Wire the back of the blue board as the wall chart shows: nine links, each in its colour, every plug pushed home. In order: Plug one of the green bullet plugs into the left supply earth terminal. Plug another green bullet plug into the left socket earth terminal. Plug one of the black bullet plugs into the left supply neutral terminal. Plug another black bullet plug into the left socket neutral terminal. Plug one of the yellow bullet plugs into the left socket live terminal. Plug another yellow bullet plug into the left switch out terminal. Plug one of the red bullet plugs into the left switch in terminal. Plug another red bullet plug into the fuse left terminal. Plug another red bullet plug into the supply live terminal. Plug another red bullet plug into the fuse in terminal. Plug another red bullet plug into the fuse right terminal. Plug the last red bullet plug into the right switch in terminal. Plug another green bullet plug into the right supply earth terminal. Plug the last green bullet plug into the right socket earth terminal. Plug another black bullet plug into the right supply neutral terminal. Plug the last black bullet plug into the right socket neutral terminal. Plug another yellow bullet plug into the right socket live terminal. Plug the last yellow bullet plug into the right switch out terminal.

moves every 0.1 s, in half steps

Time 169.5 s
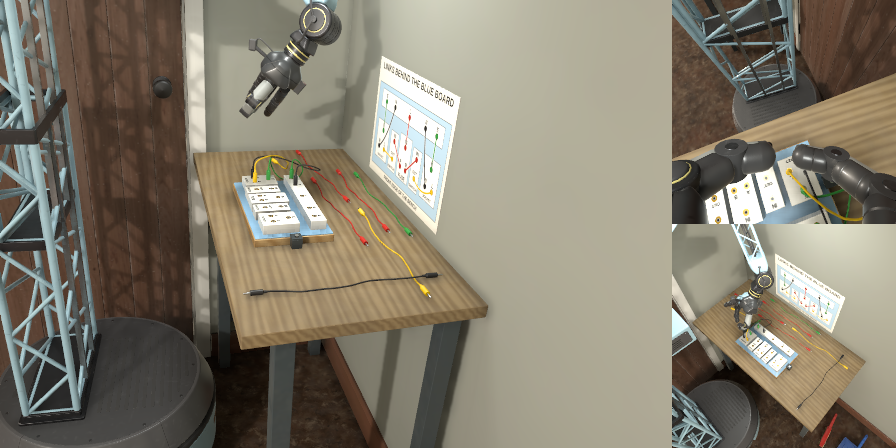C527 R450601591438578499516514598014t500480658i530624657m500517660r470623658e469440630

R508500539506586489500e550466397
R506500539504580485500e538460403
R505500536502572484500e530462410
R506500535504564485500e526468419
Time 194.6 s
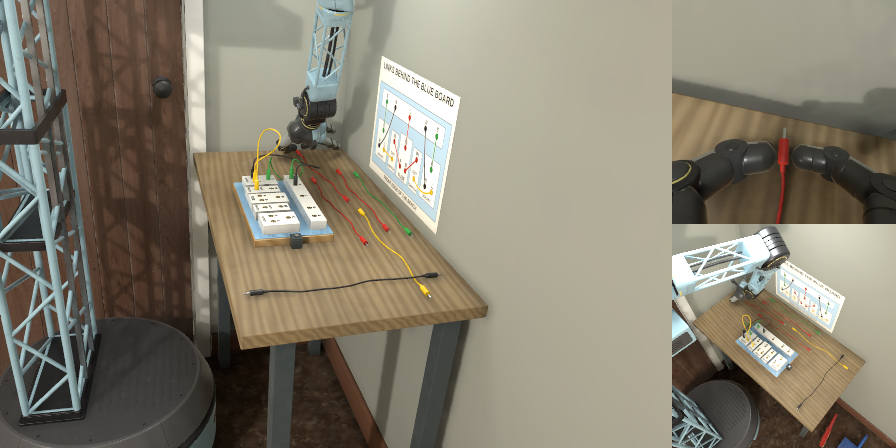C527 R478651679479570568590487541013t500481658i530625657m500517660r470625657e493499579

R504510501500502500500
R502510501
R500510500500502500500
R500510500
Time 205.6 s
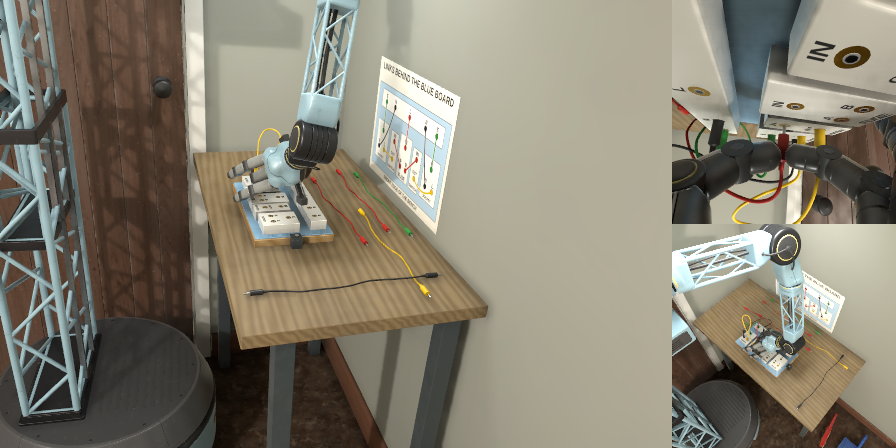C527 R467639578463561570413503451003t500485659i530594676m500511660r470595676e495487567

R500510500
hold
hold
R500500500
hold
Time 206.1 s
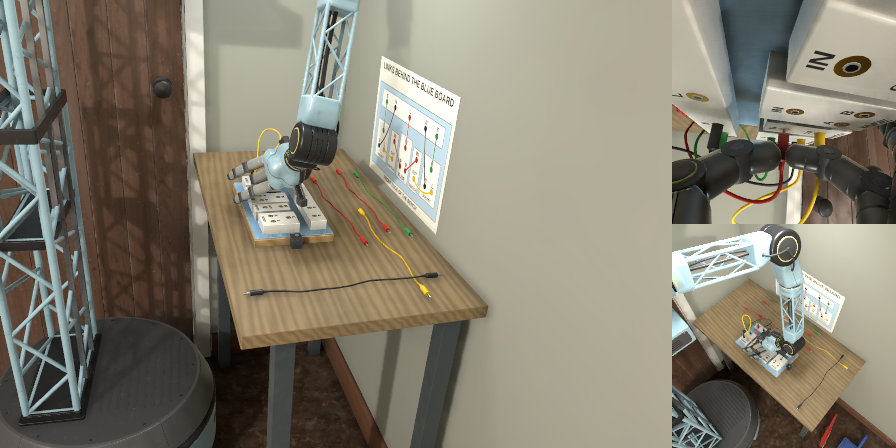C527 R467640578463561570413503452003t500485659i530594676m500511660r470595676e495488567

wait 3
Rt500509495m500488494
R500502500t500499500m500499500
Rm500501500
Rt500499500
Rt500498500m500502500
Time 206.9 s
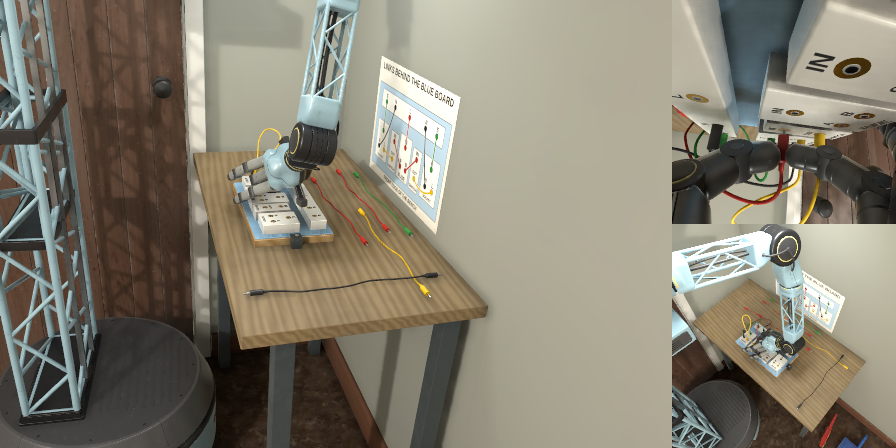C527 R467640578463561570413503452004t500484658i530594676m500512661r470595676e495488567

Ri500502499m500502500r500502499
Rt500495500i500514493m500505500r500515492
Rt500496500i500517491r500520489
Rt500498499i500521488r500520488
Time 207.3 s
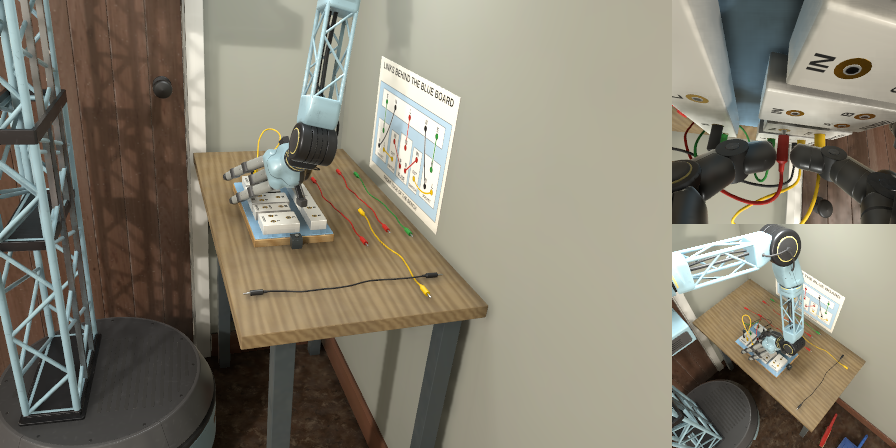C527 R467640578463561570413503452011t500481659i530605671m500516661r470606671e495488567

Ri500518488r500516489
Ri500513490r500511491
Rr500507494
Ri500504496r500503497
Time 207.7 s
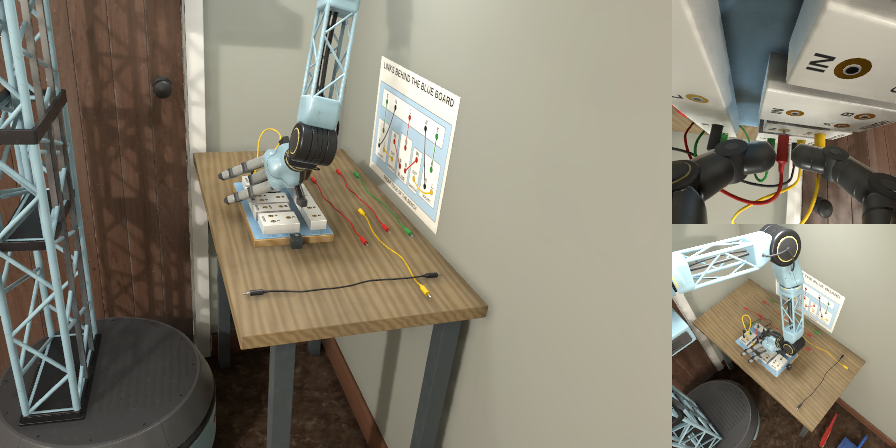C527 R467640578463561570413503452013t500481658i530621660m500517661r470620661e495488567

Ri500504496r500505496
R499496502488500496500
R499488504470502487500i500505496
R498478509456504479500r500501499
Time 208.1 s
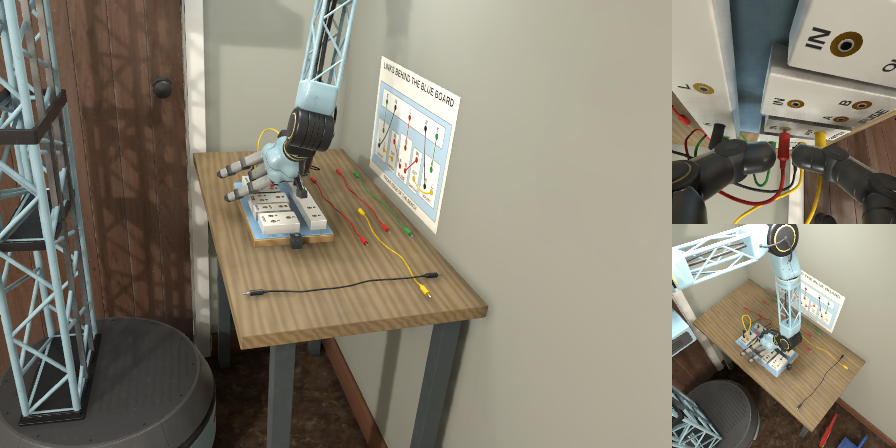C527 R467640579466569564412502452013t500481658i530622660m500517661r470625657e495482573

R497476508446504475500
R495480504453502480500i500501499
R494488501474500491500
R498496499491500498500
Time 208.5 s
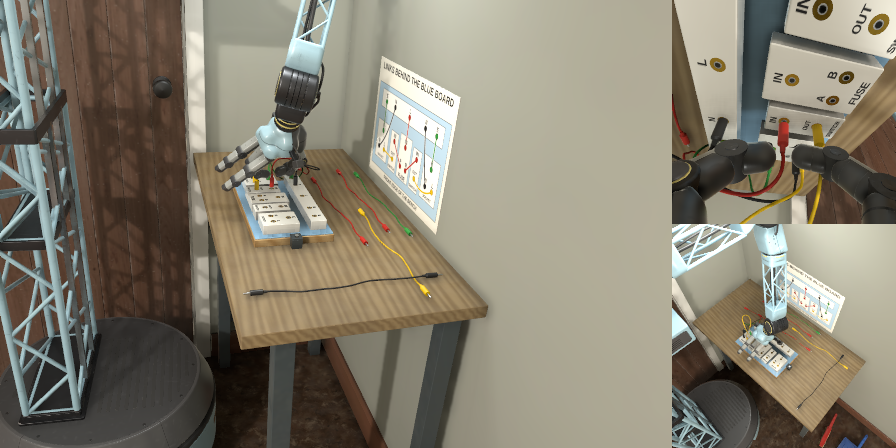C527 R467636579478589541412500453013t500481658i530625656m500517661r470625657e492466589

hold
hold
Rt500503500m500496499
Rt500505500m500494499
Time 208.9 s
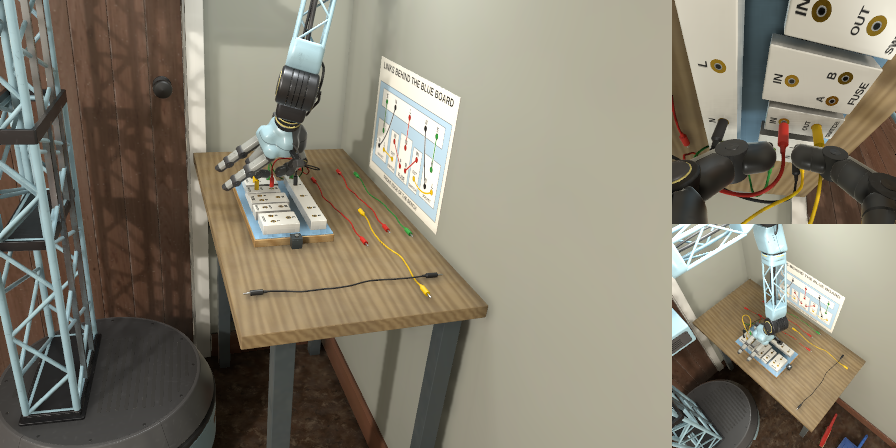C527 R467636579478589540412499453011t500482658i530625656m500515660r470625657e492465589

hold
Rt500504500m500495500
Rt500504500m500495500
Rm500495500
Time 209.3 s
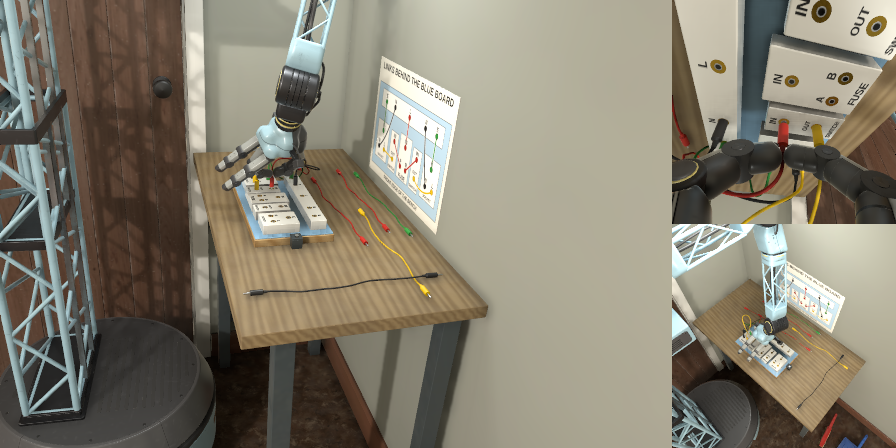C527 R467636579478589540412499453000t500486658i530625656m500509660r470625657e492465589

Rt500504500m500495500
Rt500499500m500495500
Rt500502499i500499501m500496498
R500502500t500508495i500495504m500486491r500496504
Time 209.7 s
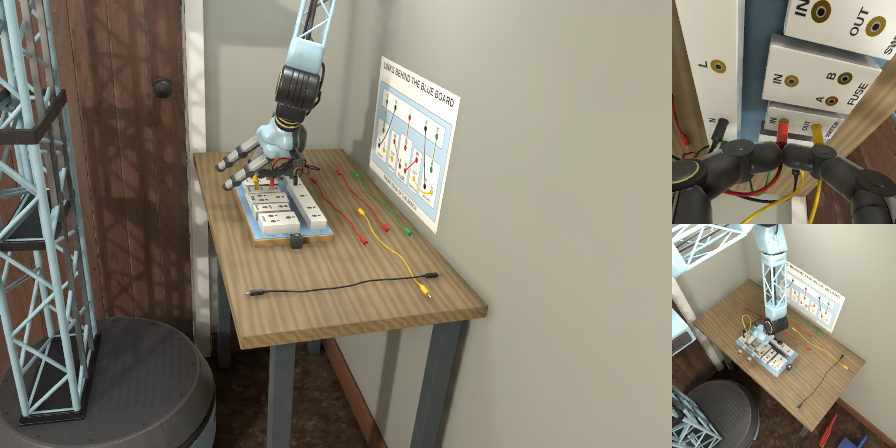C527 R467636579478589540412499453000t500486658i530625657m500507661r470625657e492465589

Rt500514491i500493506m500479485r500493506
Rt500516490i500493506m500476483r500493506
Ri500492506r500492506
Ri500492506r500492506
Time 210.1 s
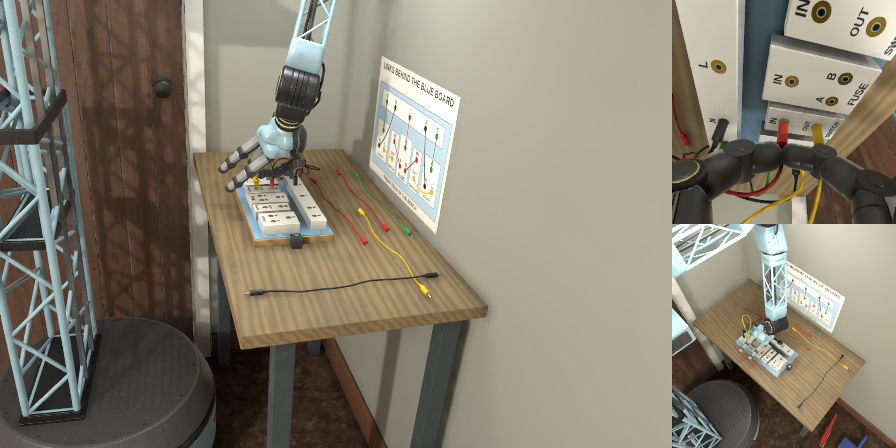C527 R467636579478589540412499453000t500487658i530617663m500508661r470617663e492465589

Rt500516490i500492506m500476482r500492506
Ri500492505r500492505
R500504500i500492505r500492505
R500510500i500492505m500475482r500493504
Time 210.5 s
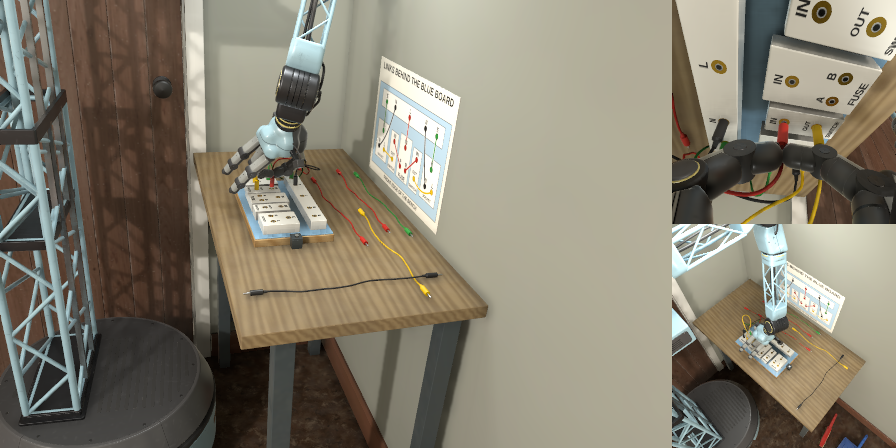C527 R467636579478589540412499453000t500487658i530606671m500508661r470606671e492465589

R498516499i500492505r500492504
R500518500
R499522502i500496502r500494503
R500520500i500499500r500494503
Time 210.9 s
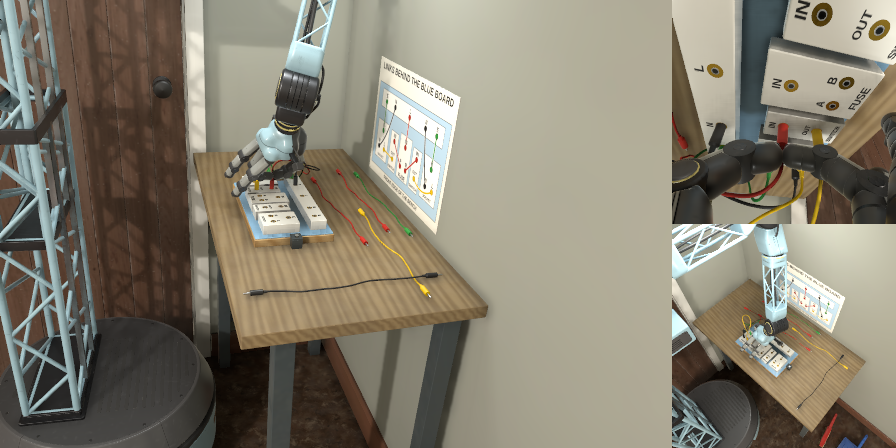C527 R467638579478589541412499453000t500487658i530600675m500508661r470600674e492467589

R500522500
Ri500498500m500475483
hold
Ri500496502
hold
R502512501t500514491i500501500m500478485r500502499
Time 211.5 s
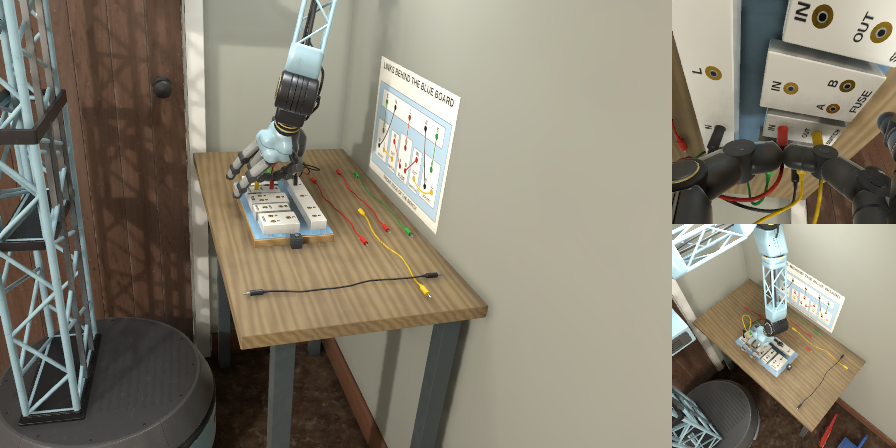C527 R467638579478589541412500453000t500487658i530596676m500508660r470595676e492468589

R502506501t500506495i500513493m500489492r500514492
R506492492t500497499i500517490m500504498r500520488
R512472477t500494500i500526483m500509500r500521487
R526446452t500493501i500517488m500511501r500519487
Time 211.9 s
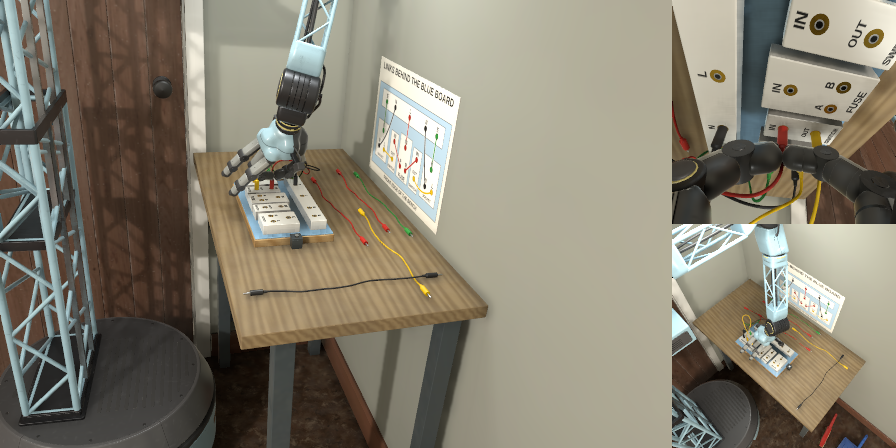C527 R468636576478589540412499453002t500485657i530613667m500510658r470613666e492465588

R538428426500502500500t500495501i500512490m500508502
R540412427500514497500m500503500e494436485
R529392454500532493500i500504496e484418501
R516394492502546487500r500502498e480404493
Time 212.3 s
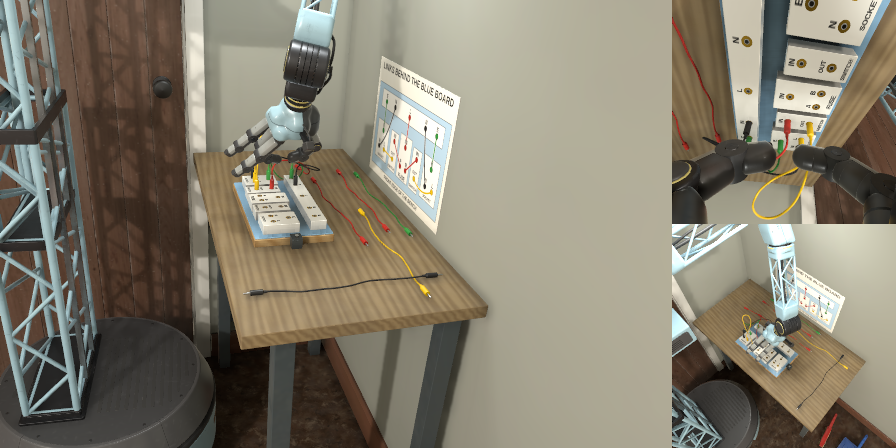C527 R475620564483589541408501460014t500481658i530620661m500518660r470623658e491450585

R503422522502552484500i500505496
R497448540503554482500i500505496
R496466549503552482500
R496478552500550483500i500501499e488488536
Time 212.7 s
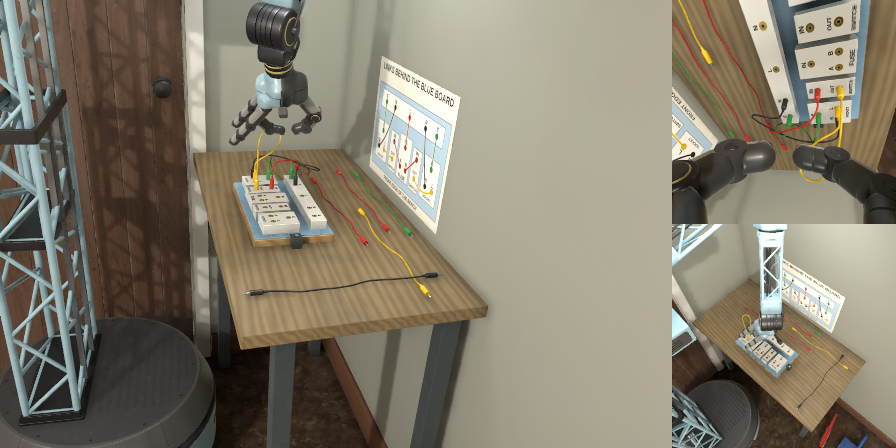C527 R477604571514589543401514502014t500480658i530624658m500518660r470623659e487436583

R496486552499548484500i500501499e484512581
R499490552495548486500e477514598
R499494552493548490500e472506591
R498496549490548493500
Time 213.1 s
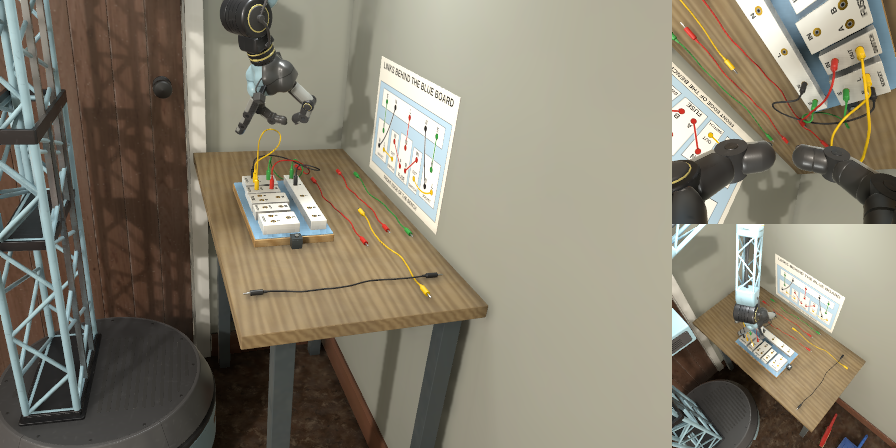C527 R477602581536588531410524536014t500480658i530623658m500518660r470623659e483436601

R498498549487552500500
R501500556485556506500
R501500556484556511500
R502498551486556519500e435442564
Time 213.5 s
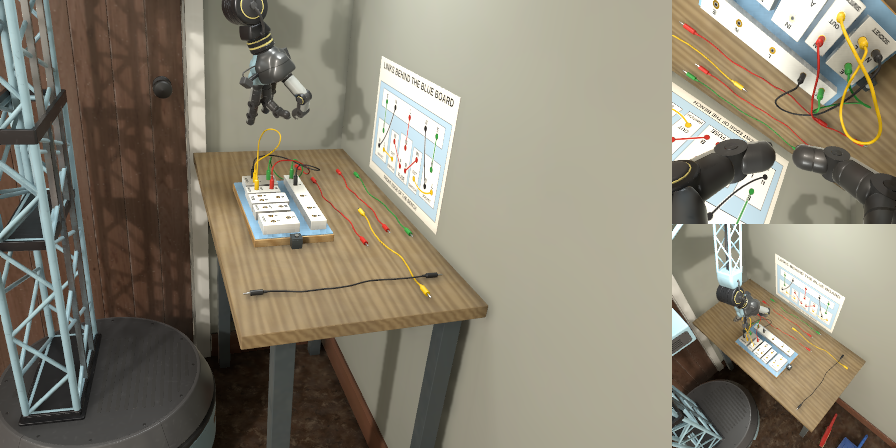C527 R478601591541591507429526566014t500480658i530623658m500518660r470623659e471429620

R503498550488556523500e444442541
R504498548490556527500e453452530
R504500548493554532500e466466519
R506500549496552535500e472480524
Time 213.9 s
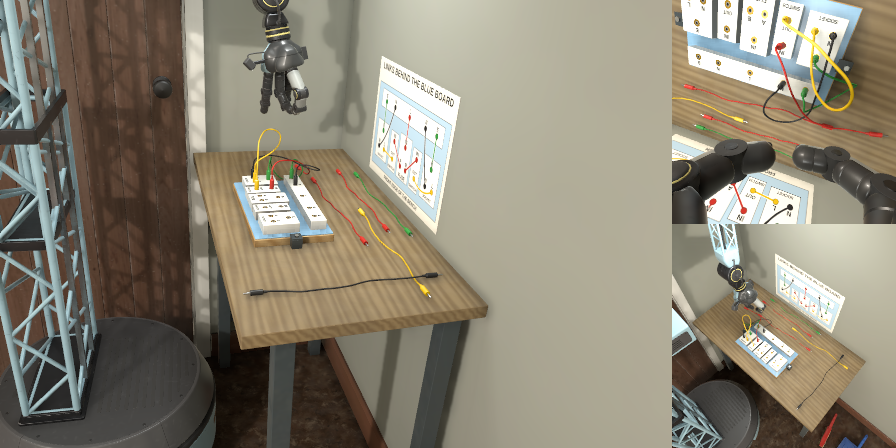C527 R478601600521597487457521588014t500480658i530623658m500518660r470623659e462419626

R507500548501554536500
R508498549507556538500
R508500549510556540500
R512502554515564544500
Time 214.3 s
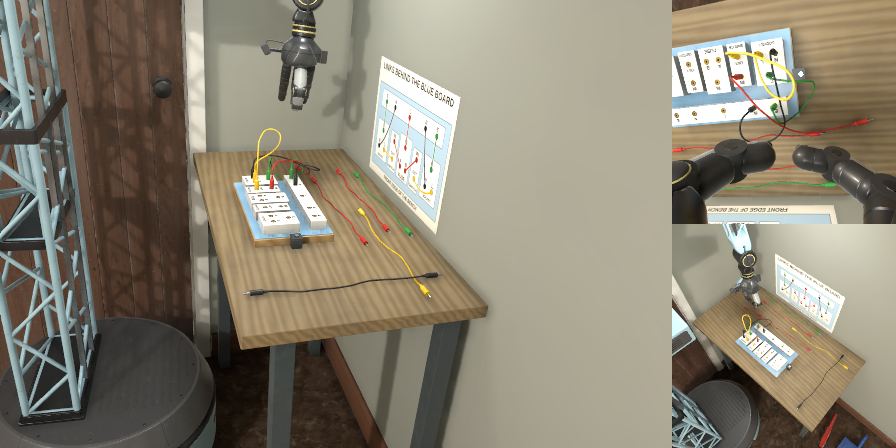C527 R478601610490599488491511599014t500480658i530623658m500518660r470623659e461419627

R511506566523572550500e568540429
R511516578531576546500e583552402
R508528586534578538500e587566390
R505550584532572531500
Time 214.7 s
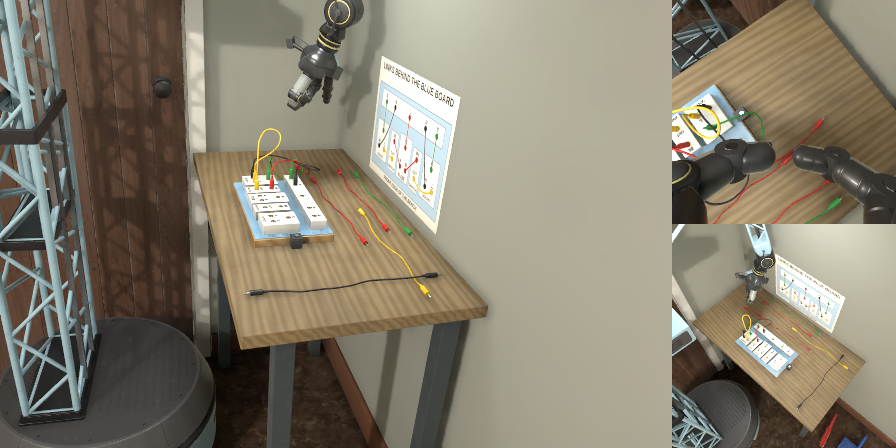C527 R479604627461590520543499590014t500480658i530623658m500518660r470623659e476430611

R504576575530562523500
R503596562526552515500e570622400
R503602540523540510500e550624430
R500604527521530506500e539626434
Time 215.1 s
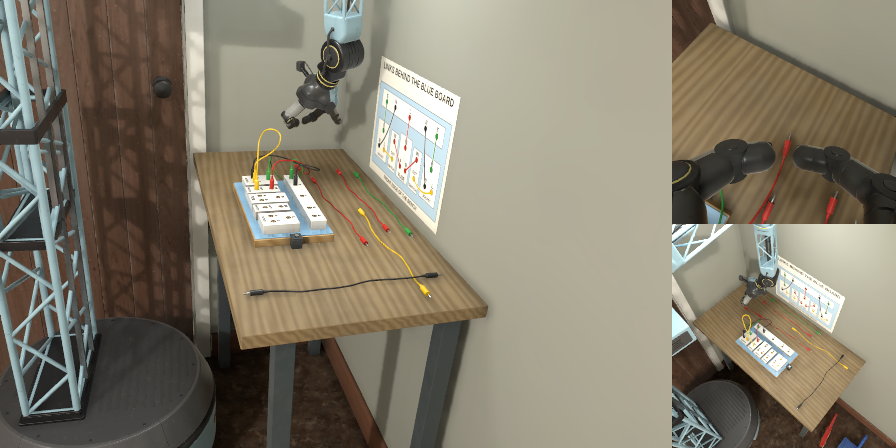C527 R479620641462580546572494569014t500480658i530623658m500518660r470623659e489453595

R500606520519524502500e534632425
R501604516520522500500e526630422
R500594510517518500500e514620435
R498574506510512500500e505592454
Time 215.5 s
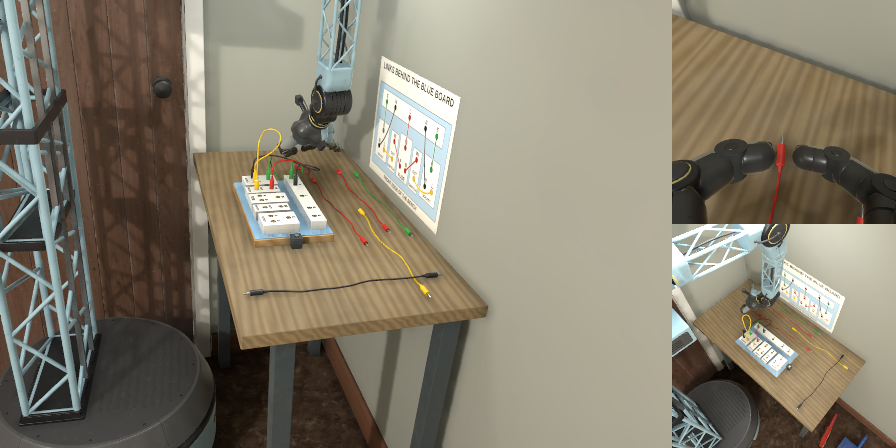C527 R479644645469571563584488554014t500480658i530623658m500518660r470623659e494480583

R499550504
R500524500
R500506500
R500500500
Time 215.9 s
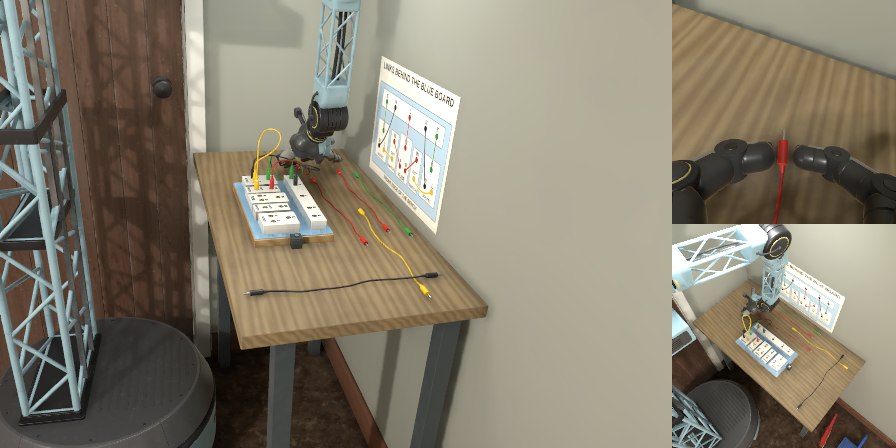C527 R479650646471570565585487552014t500480658i530623658m500518660r470623659e494488580

hold
R500502500
R502506501
R502508501
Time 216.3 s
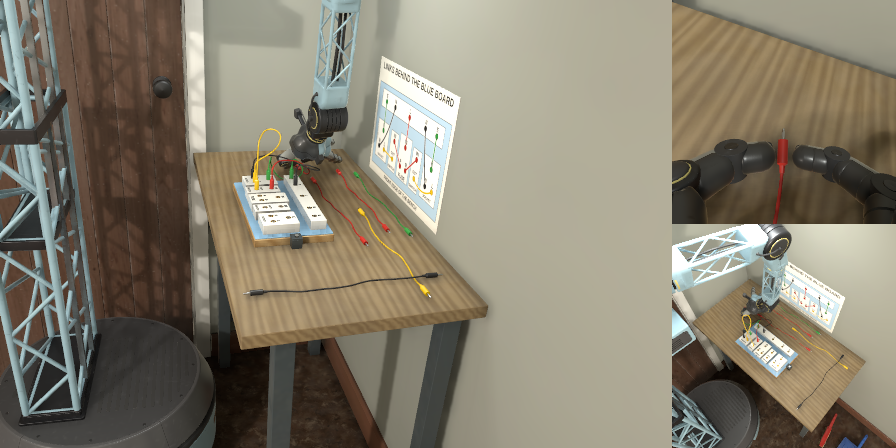C527 R480651646471570565585487551014t500480658i530623658m500518660r470623659e494488580

R502510501
R503510502
R502510501
R500510500
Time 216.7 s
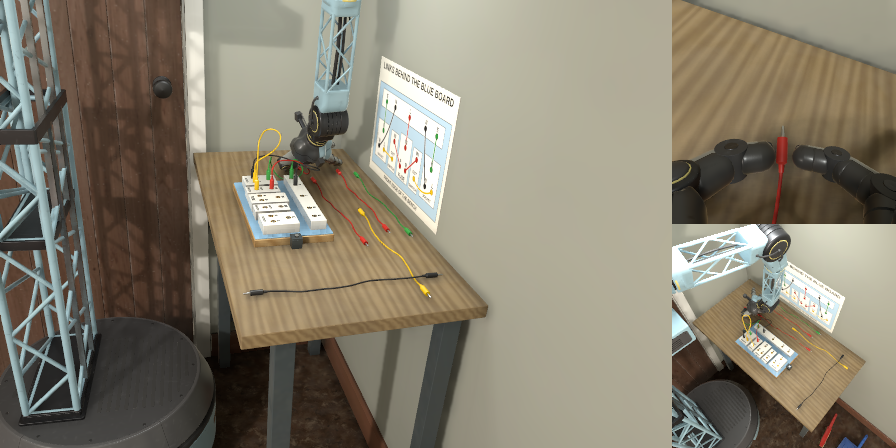C527 R480654646471570565585487551014t500480658i530623658m500518660r470623659e493490580

R500510500
R500510500
R500510500
R500500500
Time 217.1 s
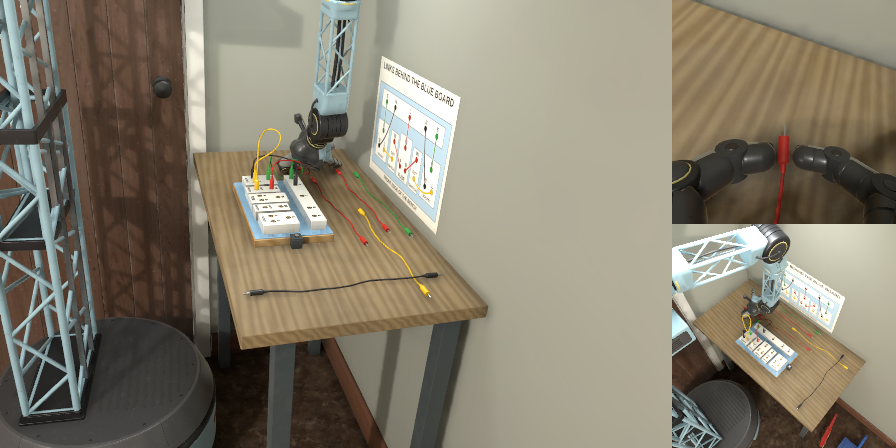C527 R480655646471570565585487551014t500481657i530623658m500518660r470623659e493492581

hold
hold
hold
R500500500
hold
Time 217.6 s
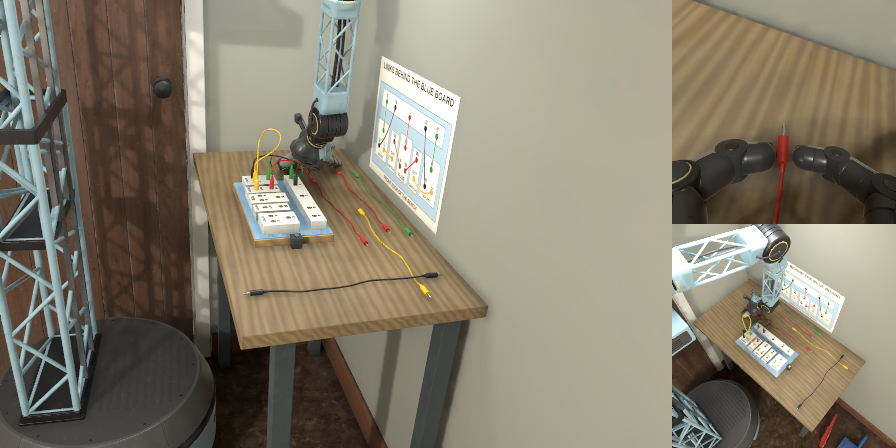C527 R480655646471570565585487551014t500481658i530623658m500518660r470623659e493492580

Rt500501500m500498500r500502498
Rt500505500m500496500
hold
Rm500496500
Rt500504500m500496500
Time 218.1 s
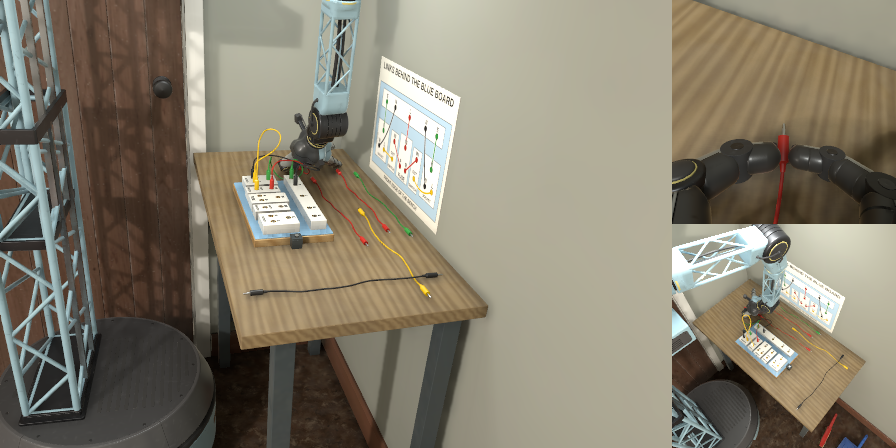C527 R480655646471570565585487551005t500485658i530623658m500513660r470622660e493492580

Rm500496500
Rt500501500m500499500
Rt500504497i500499500m500491495r500501499
Rt500509493i500496503m500483489r500497502
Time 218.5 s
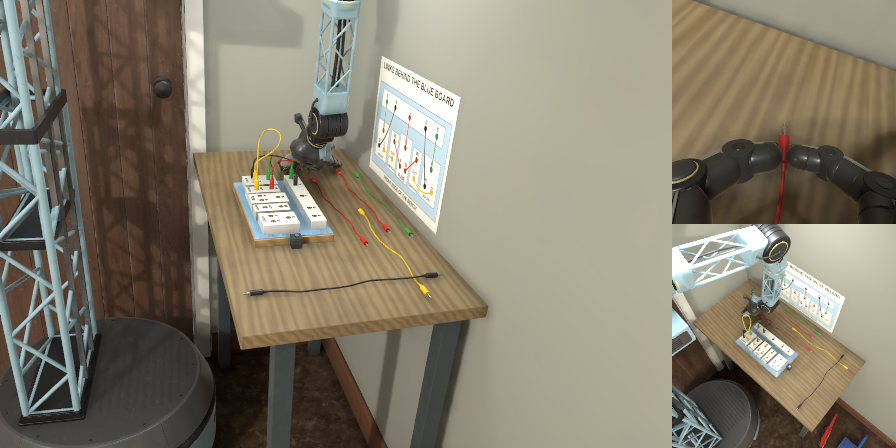C527 R480655646471570565585487551004t500486658i530621660m500513660r470621660e493492580

Rt500513490i500493506m500477484r500494505
Ri500493505r500492506
R498500499500500500500t500515490i500495504m500476484r500492506
Ri500495503r500492506
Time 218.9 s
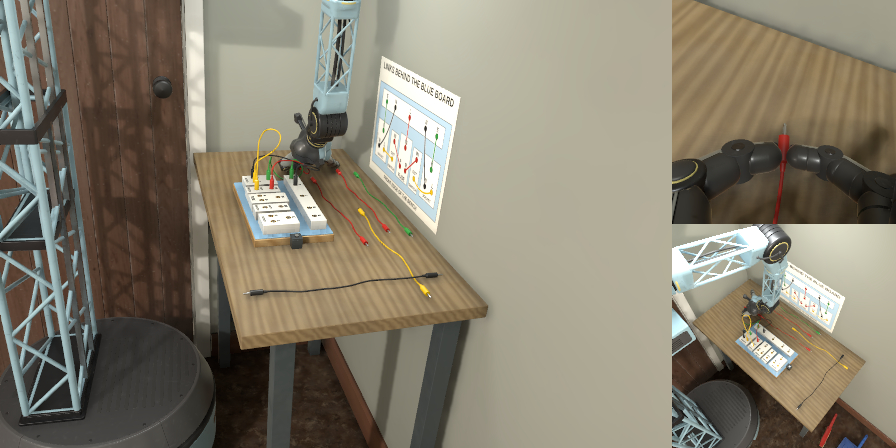C527 R480654647472570566585485551003t500486658i530612667m500512660r470614666e493492579

Ri500493504
Ri500495503
R497498500i500493504r500495503
R498492499i500493504
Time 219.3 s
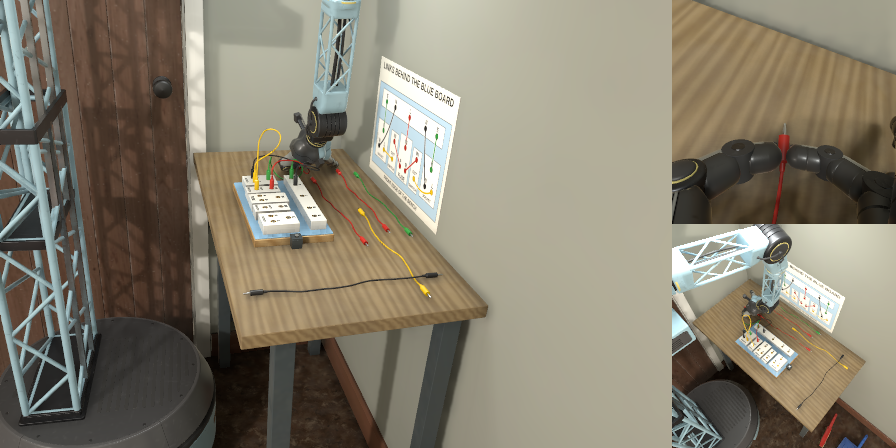C527 R480654647472570566585485551003t500486658i530605672m500512660r470610669e494491579

R501482496
R502472491i500495502
R507466488
R508466486i500497501r500505497
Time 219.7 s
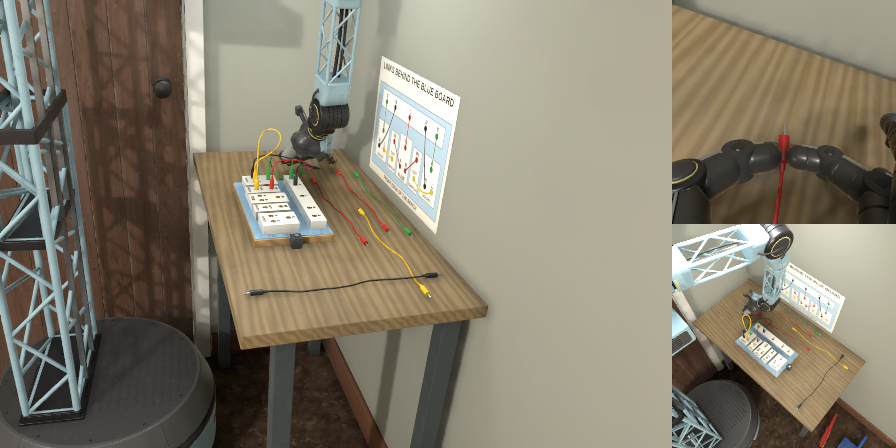C527 R481649645472570565585486551003t500486658i530598675m500512660r470603674e494486578

R506478492i500496502
hold
R498500499
hold
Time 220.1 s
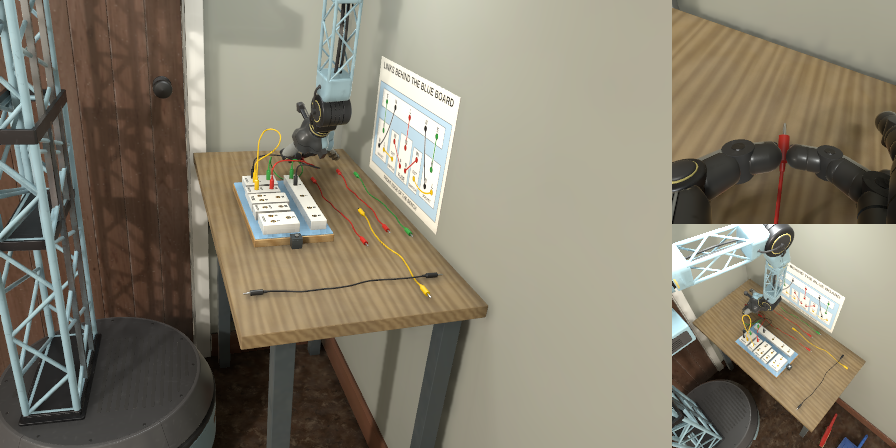C527 R481646644472570565585486551003t500486658i530595676m500512660r470608671e494483577

hold
R500496500
R498472496499494502500
R498442489499488502500
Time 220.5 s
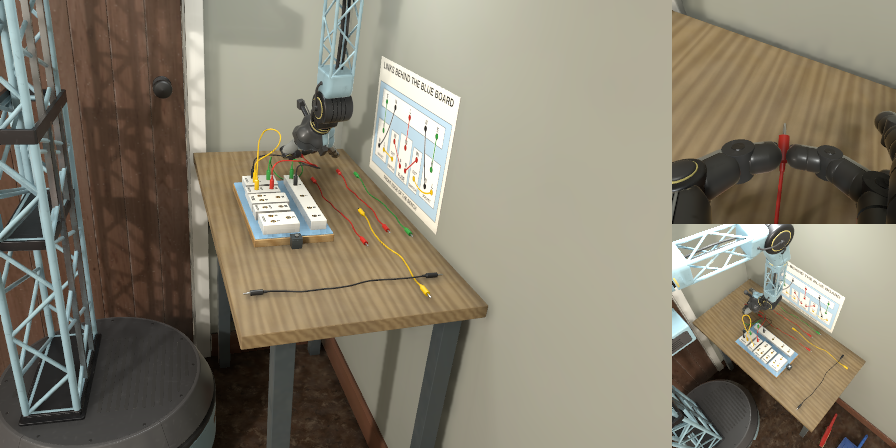C527 R481642643469570564583487554003t500486658i530595677m500512660r470608670e494481578

R497408480498482503500e500410497
R495384474496478505500e495388496
R496372469495474506500e488376503
R494370471494472505500e478374523
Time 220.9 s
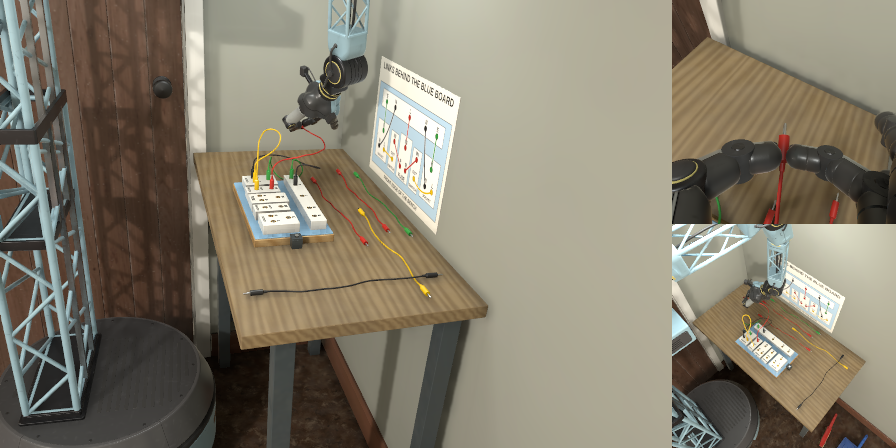C527 R480617637458571556574490567003t500486658i530595677m500512660r470608670e493458577

R492372464491464506500
R489370454488456506500
R484378441485446504500
R481390426479436502500e438402593
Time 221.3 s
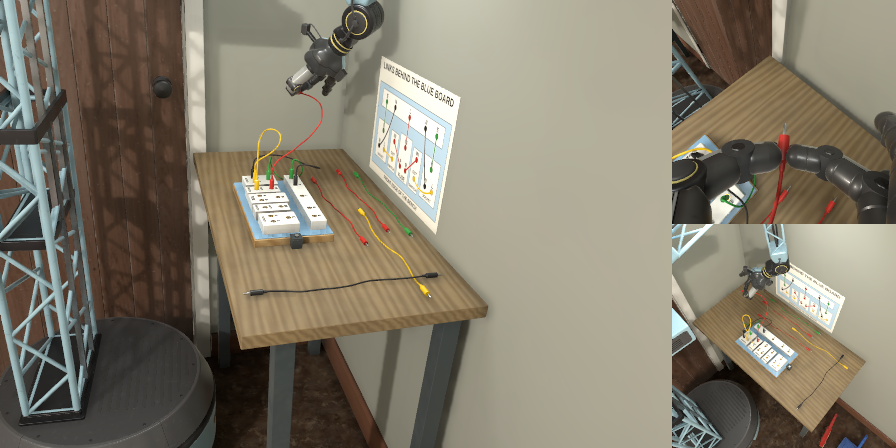C527 R477591625443575533548498588003t500486658i530595677m500512660r470608670e484431588

R477404410475424496500e429412602
R472418401474414491500e421418601
R468436393478408486500e417424590
R466452389484404481500e413428582
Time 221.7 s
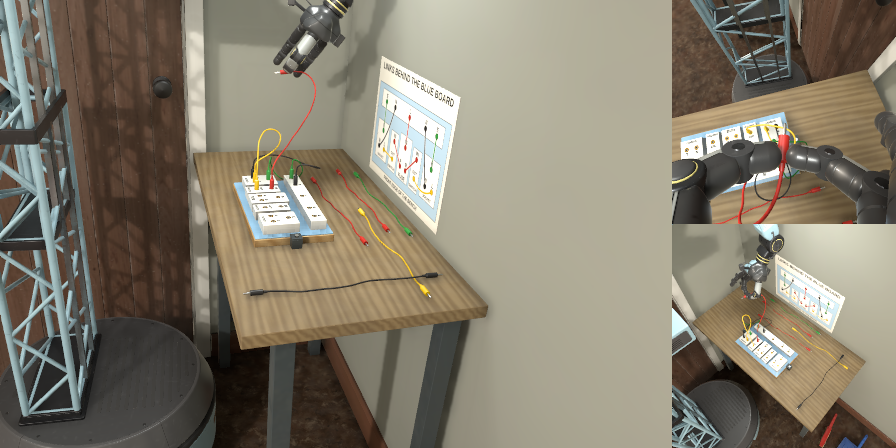C527 R471575602445582485488510599003t500486658i530594677m500512660r470608670e468412607

R466472392491404478500e419434564
R469486399501406478500e428442546
R473502412510416480500
R478514429516430479500
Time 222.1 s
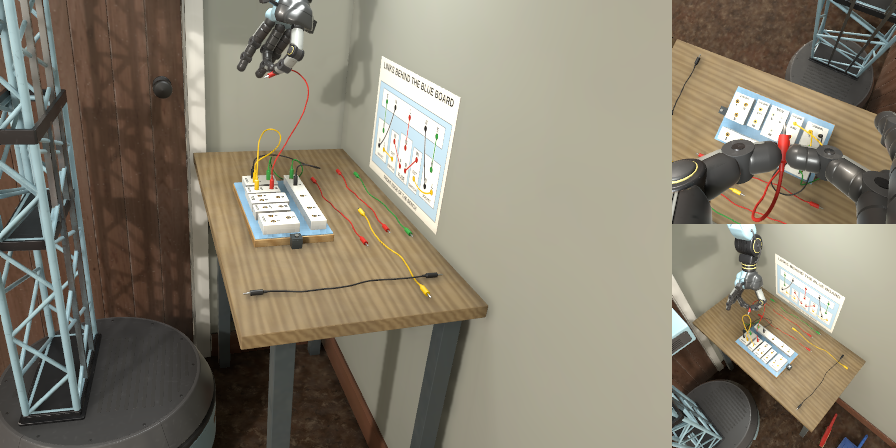C527 R466574581477590464434513574003t500486658i530594677m500512660r470608670e455399614

R482522441520440480500
R483528452525446484500
R486532462529450484500
R488538469532454484500
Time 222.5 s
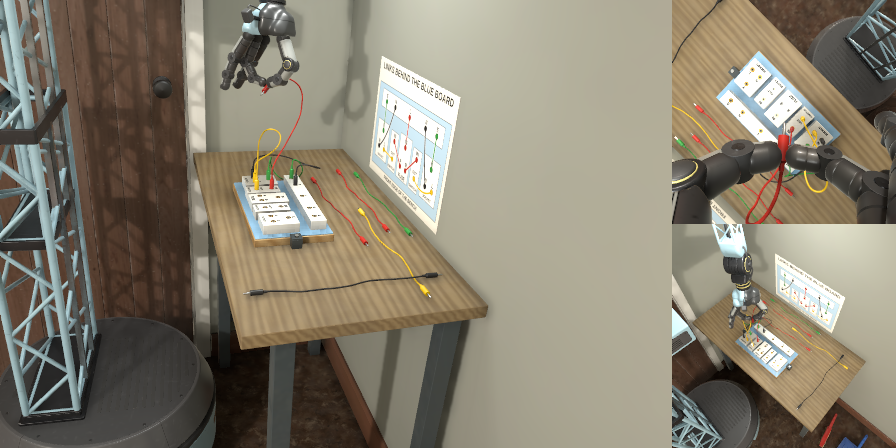C527 R463579573497597475414510549003t500486658i530594677m500512660r470608670e455399612

R492540474534458485500
R494542481537460488500e570554447
R496544482539462492500m500477485e578564429
R496546482540464493500e583574412
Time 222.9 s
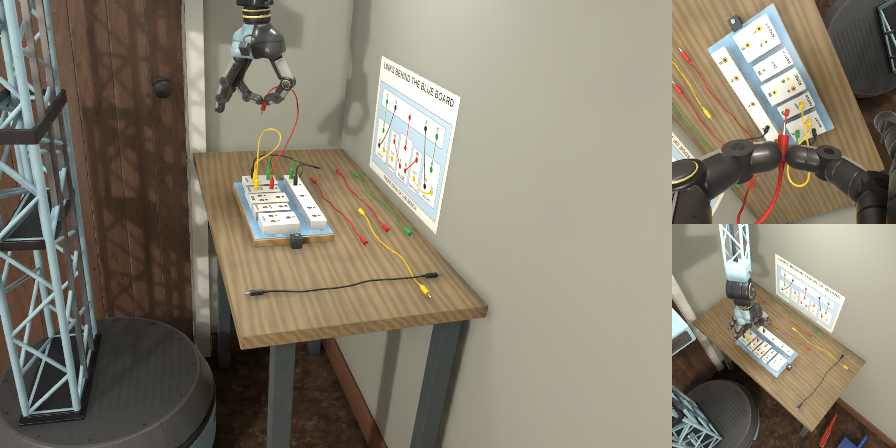C527 R462588569509600502403508524003t500486658i530594677m500511660r470608670e469409603

R498548486540468493500e580586413
R498550489541470496500e574592408
R499552492541468498500e567590390
R500558490544468501500e562594371
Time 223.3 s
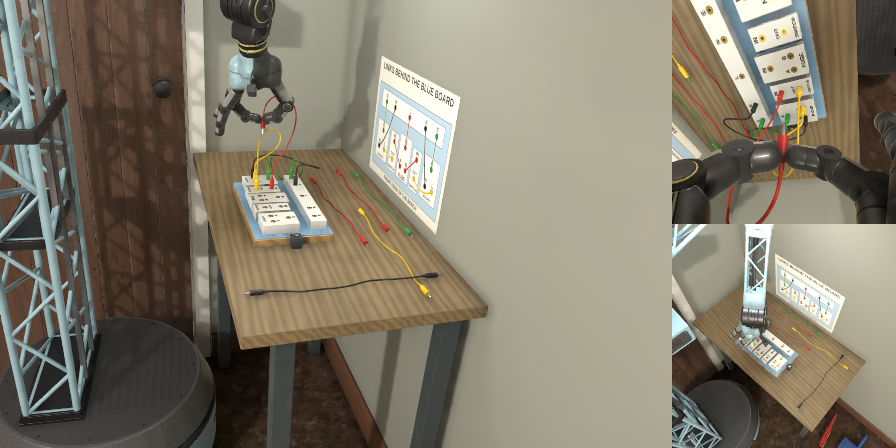C527 R461600568506593536400507500002t500486658i530594677m500511660r470608670e484427584

R501564488546468505500e553602370
R503568490547468508500e543614387
R503574492544468511500
R500578493542470511500
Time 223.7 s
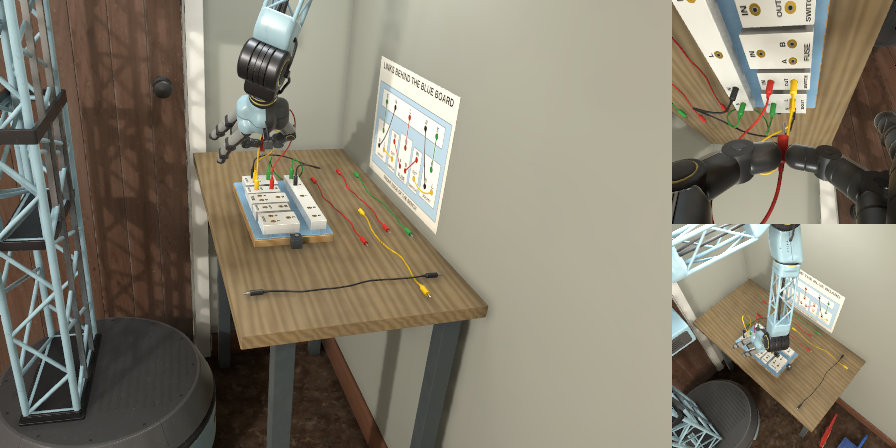C527 R462613567492579561402504481002t500486658i530594677m500511660r470608670e493451561

R500588493534476511500
R499596494527480510500e504622418
R500586497517486508500
R502566497e497566450
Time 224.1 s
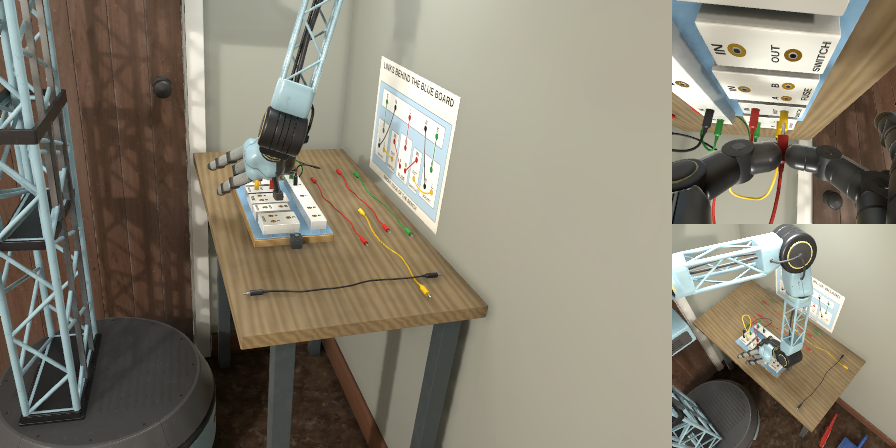C527 R461633566475563574406502467002t500486658i530594677m500511660r470608670e495477547

R502540501
R500514500
R500502500500500500500
hold
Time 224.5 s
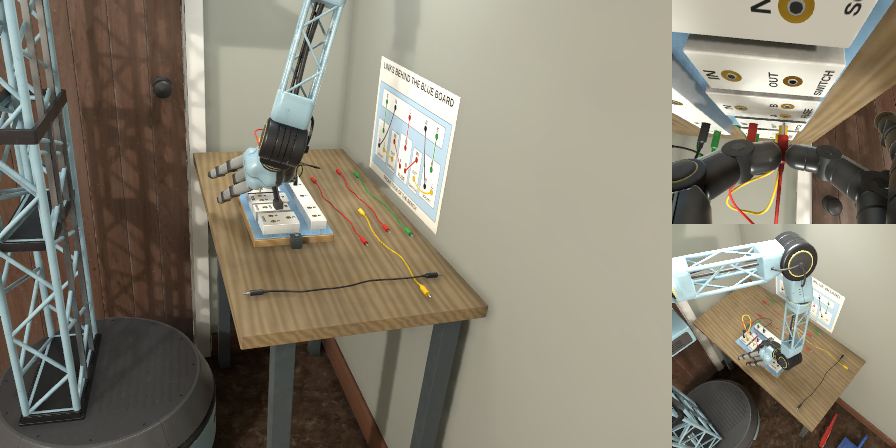C527 R461637566475562574406502467002t500486658i530594677m500511660r470608670e494481544

R500500500
hold
hold
hold
R498504499498502499500
